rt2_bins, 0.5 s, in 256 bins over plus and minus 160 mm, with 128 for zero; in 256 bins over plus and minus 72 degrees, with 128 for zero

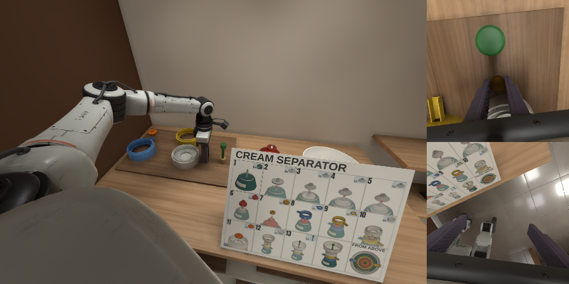R 397 -188 294, -1 0 -100, 0 -100 0, 128. L 500 455 27, 0 0 -100, -81 -58 0, 29. Base. Head 43 38. Camera 133 59 538, 57 54 -61, 69 -73 0

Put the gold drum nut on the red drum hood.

0 128 128 128 128 128 128 0 132 122 191 129 128 156 220 128 128 128 128 128
